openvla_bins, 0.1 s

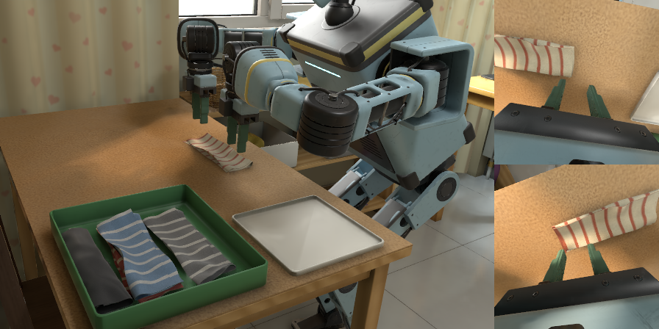R -129 -131 1351, -3 94 35, 46 32 -83, 42. L -26 -51 1178, -8 90 44, 46 42 -78, 42. Base. Camera 506, 5 -92 -40

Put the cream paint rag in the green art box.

131 126 135 129 127 126 96 134 125 137 129 126 126 96 128 128 128
